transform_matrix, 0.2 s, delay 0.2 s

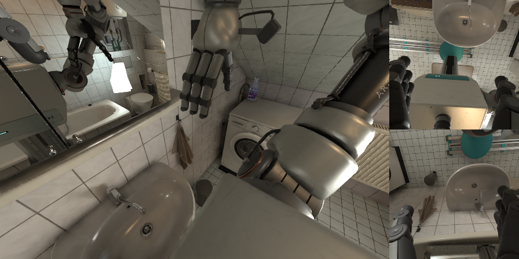R 243 -331 1473, 0 0 -100, 0 100 0, 126, tips 0 -75 145, 23 74 147, 0 74 147, -23 74 147. L 335 -25 1578, 0 0 -100, 0 -100 0, 126, tips 0 76 145, 23 -74 147, 0 -74 147, -23 -74 147. Base. Head -53 37. Camera 102 -71 1595, 48 -64 -60, -80 -60 0
right matrix: -1.000 0.000 0.000 0.243 0.000 1.000 0.001 -0.331 0.000 0.001 -1.000 1.473; gripper: 0.126; thumb: 0.000 -0.075 0.145; index: 0.023 0.074 0.147; middle: 0.000 0.074 0.147; ring: -0.023 0.074 0.147
left matrix: 1.000 0.001 0.000 0.335 0.001 -1.000 0.000 -0.025 0.000 0.000 -1.000 1.578; gripper: 0.126; thumb: 0.000 0.076 0.145; index: 0.023 -0.074 0.147; middle: 0.000 -0.074 0.147; ring: -0.023 -0.074 0.147
base: 0.000 0.000 0.000
head: -0.930 0.646

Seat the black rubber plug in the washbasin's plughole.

right matrix: -1.000 0.000 0.000 0.243 0.000 1.000 0.000 -0.330 0.000 0.000 -1.000 1.468
left matrix: 1.000 0.001 0.000 0.335 0.001 -1.000 -0.001 -0.023 0.000 0.001 -1.000 1.572
